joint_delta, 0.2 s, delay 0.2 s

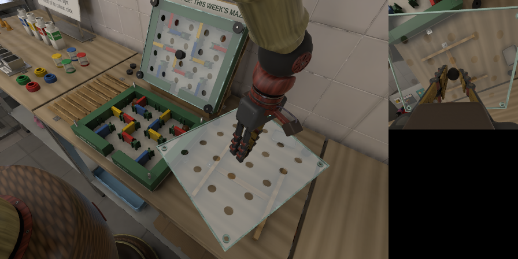R joints 21 15 37 88 0 40 -96, 555 -199 1018, -1 0 -100, 97 -25 -1, 30. Torso joints 335. Base. Camera 220 -294 1453, 51 41 -76, 67 -74 5

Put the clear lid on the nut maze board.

R434465505535506499788471 B500500500
